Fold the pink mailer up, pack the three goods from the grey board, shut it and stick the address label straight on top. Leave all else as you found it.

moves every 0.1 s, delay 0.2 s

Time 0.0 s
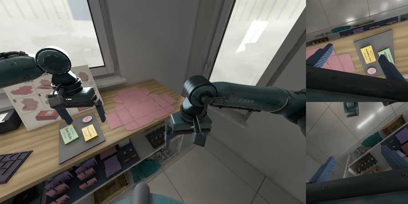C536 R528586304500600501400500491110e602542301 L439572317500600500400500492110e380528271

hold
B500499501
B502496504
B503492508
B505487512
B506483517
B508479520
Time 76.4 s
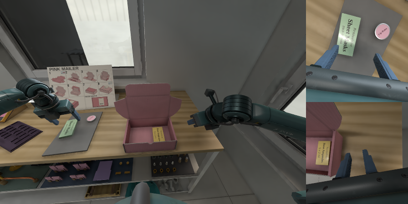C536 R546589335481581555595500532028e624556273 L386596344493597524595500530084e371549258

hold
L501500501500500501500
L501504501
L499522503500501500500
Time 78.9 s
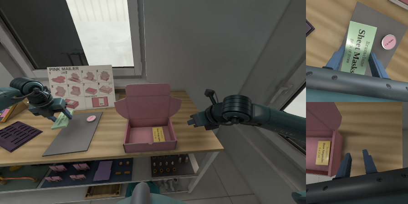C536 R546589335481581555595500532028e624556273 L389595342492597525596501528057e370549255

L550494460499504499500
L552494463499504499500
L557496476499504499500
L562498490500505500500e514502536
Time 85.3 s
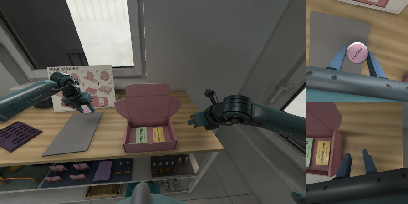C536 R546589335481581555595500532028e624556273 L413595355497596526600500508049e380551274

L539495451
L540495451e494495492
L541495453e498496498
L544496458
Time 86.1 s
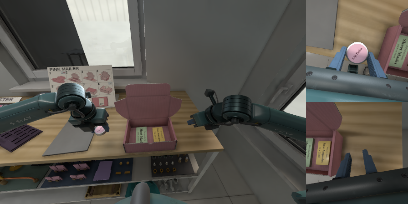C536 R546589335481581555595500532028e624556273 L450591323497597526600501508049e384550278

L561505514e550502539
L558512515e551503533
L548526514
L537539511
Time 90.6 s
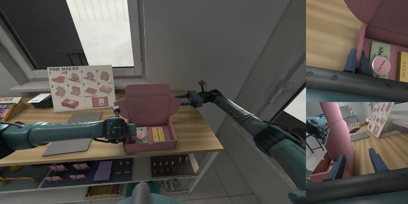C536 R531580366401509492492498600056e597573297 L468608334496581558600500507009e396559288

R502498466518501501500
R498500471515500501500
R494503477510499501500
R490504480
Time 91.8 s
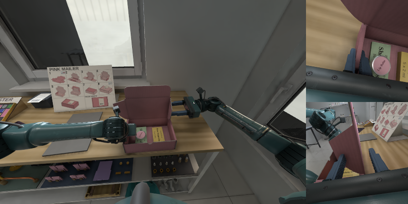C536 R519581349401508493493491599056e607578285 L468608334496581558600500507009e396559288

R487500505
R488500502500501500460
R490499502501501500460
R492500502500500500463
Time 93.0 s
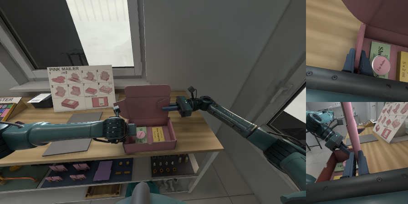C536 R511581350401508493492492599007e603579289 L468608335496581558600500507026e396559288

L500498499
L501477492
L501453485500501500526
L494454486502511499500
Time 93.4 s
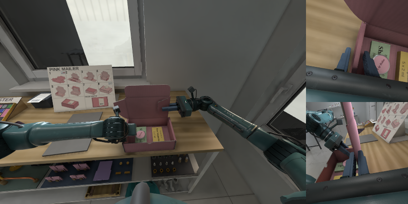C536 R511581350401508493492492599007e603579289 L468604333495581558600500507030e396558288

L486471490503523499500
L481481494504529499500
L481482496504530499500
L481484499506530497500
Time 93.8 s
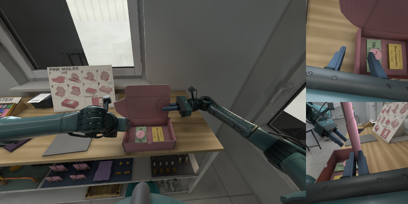C536 R511581351401508493492492599007e603579289 L463590329513579560598499481056e383551278

L481484502509528494500
L481486506511526491500
L482486508512524489500
L483488510511521489500
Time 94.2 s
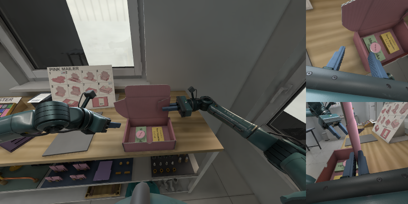C536 R511581351401508493492492599007e603579289 L456583329543570557582496443056e370548255

L484489510510519490500
L486490509510517490500
L487490509510518490500
L487491511510519490500e502518502
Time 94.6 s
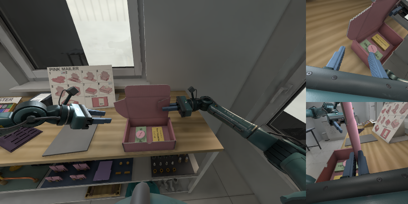C536 R511581350401508493492492599007e603579289 L449579333568553551562495422056e367548245

L489490516510521489500
L491491525511522487500
L495490533512522485500
L500493536510520485500
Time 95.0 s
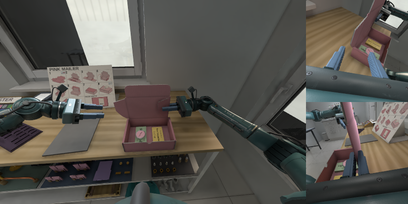C536 R511581351401508493492492599007e603579289 L444574340588534534537499407056e369557251

L503496537509518487500
L516498532507514490500
L537499523504509493500
L541499505502505497500
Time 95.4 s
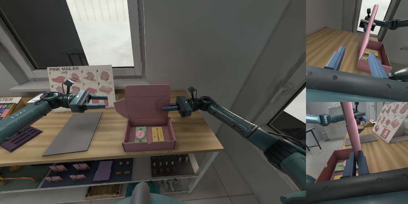C536 R511581350401508493492492599007e603579288 L446572355599512512511507401056e384567273

L525501483
L512503471
L514503471
L522503479
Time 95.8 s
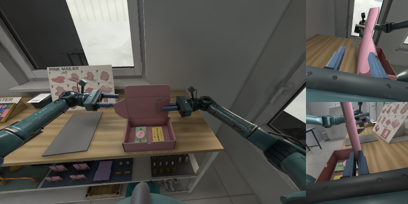C536 R511581350401508492491491599007e603579289 L459572350599508508508508401055e385570273

L526503487
L527502493
L525502495e503500504
L520501499
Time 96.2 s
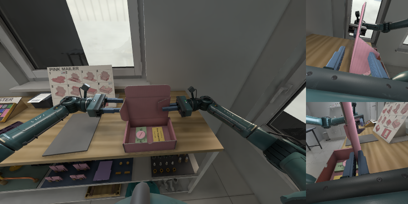C536 R511581350401508492491492599007e602579289 L468573345599509508507508401056e384572271

L515500504
L516499507501500500469
L521499506
L521499504500499500460
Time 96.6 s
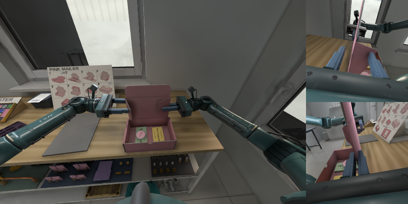C536 R511581351401508493492492599007e603579289 L476573346599509508507509401049e386572274

L515499504500499500460
L507500504500500500465
hold
hold
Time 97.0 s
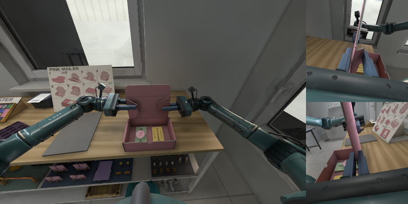C536 R511581350401508493492492599007e603579288 L481573347599509508507509401013e390573277

hold
hold
R500501495509502500500 L501502493509498501500
R500502489519502501500 L502504485519498501500
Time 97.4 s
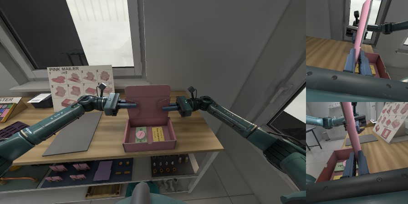C536 R511581350401508492492492599007e602579289 L481573347599509506505508400009e390572277

R500505483527501502500 L502508477527498502500
R500508481532501502500 L502512473532498502500
R501511480535501503500 L503516472535498503500
R501512482533501503500 L503518475533498503500
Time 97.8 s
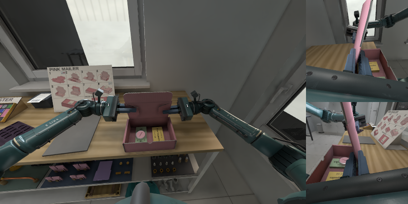C536 R512583343400508496493451587007e606583283 L482576336599508510505549413009e386577270

R500511487526501502500 L502517482527499502500e496514479
R500509491519501502500 L501514488519499501500
R499505496510501501500 L501508494510499500500
R499502499503501501500 L501504498504499500500
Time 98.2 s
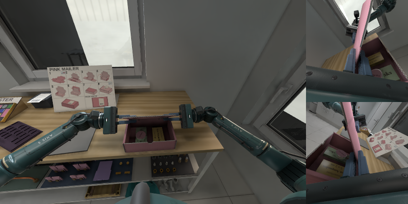C536 R512588338400506499494424565007e607588276 L483582329599506513504576435009e384583261

R499500500
hold
R499500500500501501525
hold
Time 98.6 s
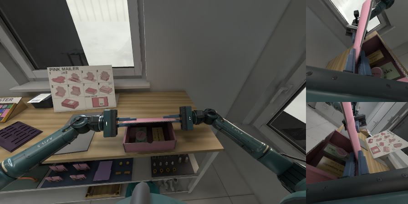C536 R512588338400506499494423564007e607589275 L483583329599506513503577436009e384584261

hold
hold
hold
hold
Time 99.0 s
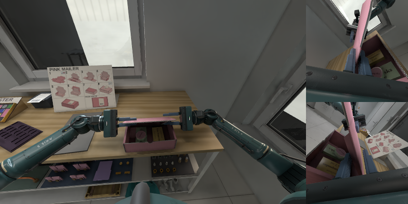C536 R512588338400506499495423564032e607589275 L483583329599506514504577436009e384584260

R502500501
R517500502e509493497
R533499502
R541496501
R539491499498501499540
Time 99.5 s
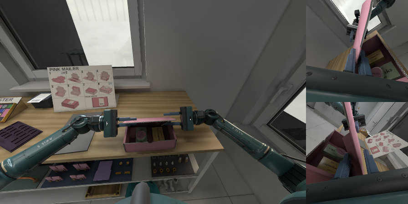C536 R519587339400506500496423564032e610587273 L483582329599506514504577436008e384583260

R525480497489505493540
R510471494478509486540
R499467493473511483500
R494468493473511482500
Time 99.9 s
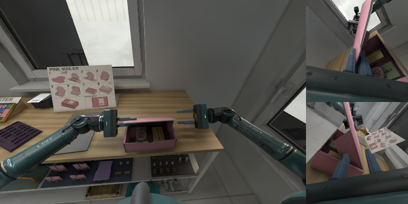C536 R530580337401516505493435575052e620576269 L483582329599506514504577436008e384583260

R486472493476510478500
R479476492479509475500
R471481492481508473500
R466484493482508472500
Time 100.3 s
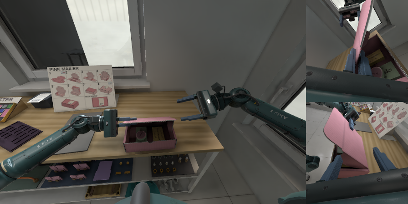C536 R526569334410544508491463593074e622560276 L483582329599506514504577436008e384584261

R459490494485507474500
R453495494488505477500
R447502495491502481500
R448506494493501483500
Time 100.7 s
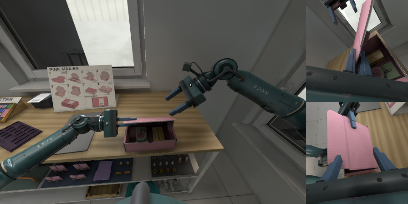C536 R508564331437578501492492599074e604551299 L483582329599506514504577436008e384584260

R468511490496501490500
R488514486
R501520487
R502524489
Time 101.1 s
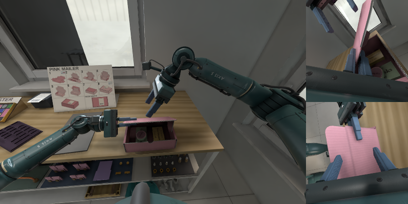C536 R494568327451587497493500600074e588547309 L483582329599506514504577436008e385584260

R501528491
R501529494501500500493 L499498501
R501525499506500500500
R500520503513500500479
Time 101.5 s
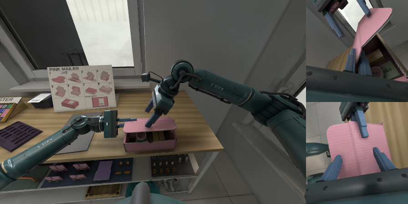C536 R494576324450586497493500600074e591552307 L483583329599507513503578437009e384584260

R500513505518499500500
R501507505519499501481e509499495
R501504505516500501500e507497496
R501503502511500501500
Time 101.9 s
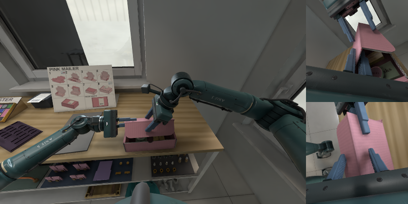C536 R494581325449584516493477597044e594553305 L483583329599507514504577436009e384584260

R501502501506500500500
R501503501
hold
hold
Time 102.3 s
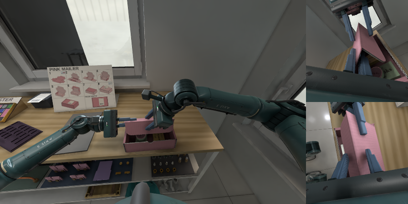C536 R494582326448582525494467594040e595553304 L483583329599507514504577436008e384584260

L500499500499500499523
hold
hold
hold
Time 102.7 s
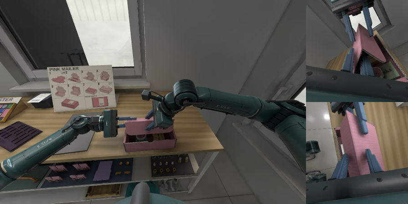C536 R494582326448582525493467594041e595553304 L483582329599506514504577436028e384584260

hold
hold
L491501499
L475501498
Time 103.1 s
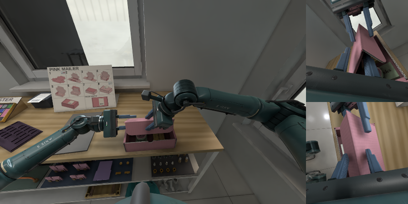C536 R494582326448582525493467594041e595553304 L483582329599506514504576436032e384584260

L462498497
L459494494
R501504499502500500500 L463493493494496498492
R501508497507500500500 L471496494483489495500
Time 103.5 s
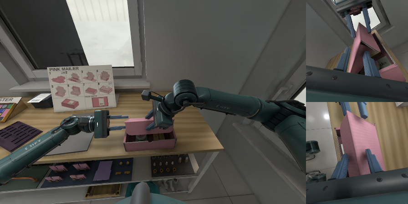C536 R494582326448582525493467594041e595553304 L469582327599506514505576436031e379581253

R501512495512500501500 L477498496474484493500e480477470
R501515493515500501500 L478498496471482492500
R501517493515500501500 L478498497470482492500
R501516494514500501500 L478499496471482493500
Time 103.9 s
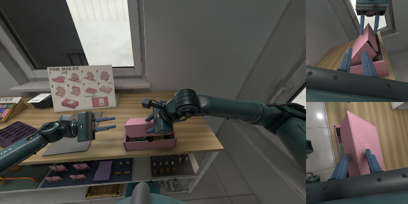C536 R494586324447576537494453588041e597556303 L458580325595505532525551418023e371571241

R501514495511499501500 L478498497471482493500
R501511496507499501500 L478498496472482492500
R500507497504500500500 L483499497477486494500
R500503498 L491499498489493497500
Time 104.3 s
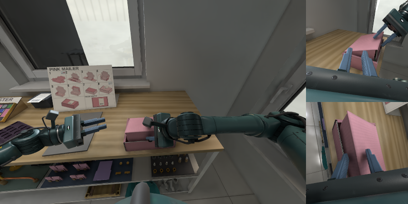C536 R494592322446568549494439579041e599562300 L449579324584514552551510414023e366557231

L498500500497498499500
L500501500
hold
hold
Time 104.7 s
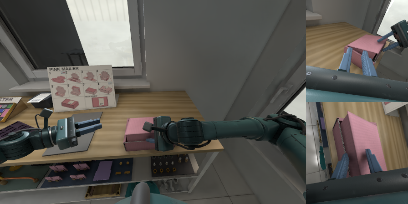C536 R494593321446568550494438578041e598563300 L447579323581517555556499417023e365553229

R500501498486500499509
R500501495472500498500
R500501494466500498500
R500502495467500498500
R500505496470500498500
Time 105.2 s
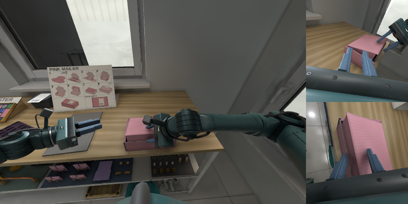C536 R494593320448581527494465594050e597559302 L447579323581517555556500417023e365553229

R500507497475500498500
R500508493483499499500
R501509490490500499500
R501509492495500499500
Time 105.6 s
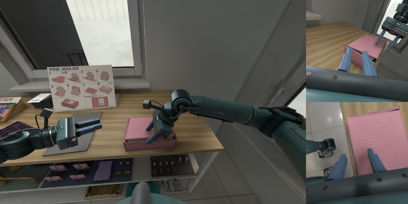C536 R494595318450586496493501600050e594560303 L447579323581517555556500417023e365553229

R501508496
hold
R500500500
R502489500
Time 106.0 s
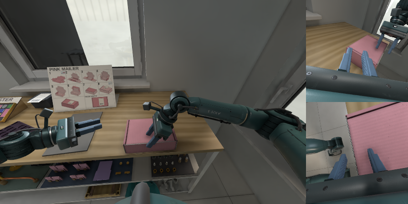C536 R495598316450586492493505600050e594561303 L447579323581517555556500417023e365553229

R505478503500503500460
R512478512499514497460
R519485522498527493460e508480499
R523489527498534491463
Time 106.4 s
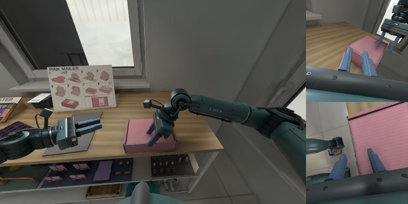C536 R497591318451587495501506600037e596557303 L447579323581517555556500417023e365553229

R523489528498535491500
R522489528498535491500
R522489528498536491500
R522489528498536491500
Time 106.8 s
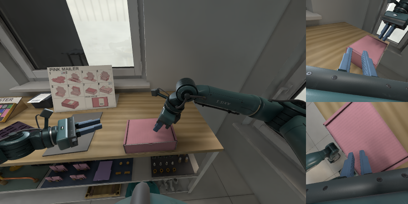C536 R507587329465593514550506587001e597550303 L447580323581517555556500417023e365553229

R521490526498533491500
R513494516499521494500
R505498506
hold
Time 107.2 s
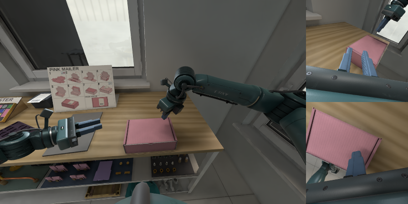C536 R515583339484596523582500557000e594545306 L447580323581517555556500417023e365553229

hold
hold
B500502500
B500506500
B500510500
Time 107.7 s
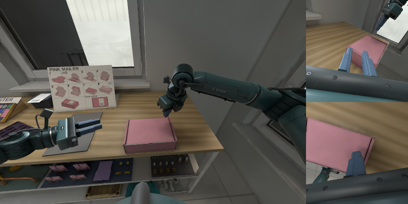C536 R515583339485596523583500556000e594545306 L447580323581517555556500417023e365553229

B500515500
B500519500
B500522500
B500525500
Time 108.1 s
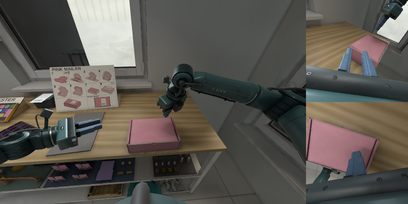C536 R515583339485596523583500556000e595545306 L447580323581517555556500417023e366553229

B500529500
L500500500 B500532500
B500534500
B500536500
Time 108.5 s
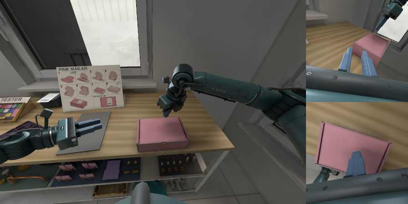C536 R515583339485596523583500556000e594545306 L447580323581517555556500417023e365553229

B500538500
B500538500
B500539500
B500539500
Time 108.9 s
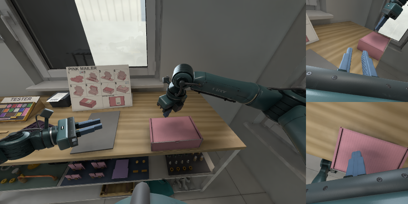C536 R515583339485596523583500556000e596545306 L447580323581517555556500417023e367553230

B500539500
B501539500
B501537500
R500500500 B500535500
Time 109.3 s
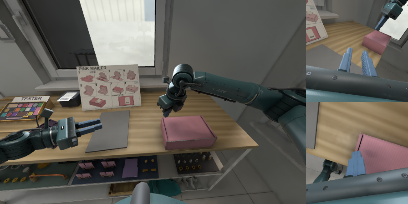C536 R515583339485596523583500556000e596545306 L447580323581517555556500417023e367553230

B500533500
B500531500
B500527500
B500524500
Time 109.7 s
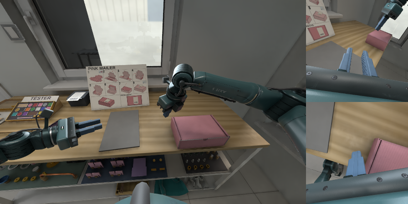C536 R515583339485596523583500556000e594545306 L447580323582517555556500417023e365553229

B500520500
B500516500
B500512500
B500509500
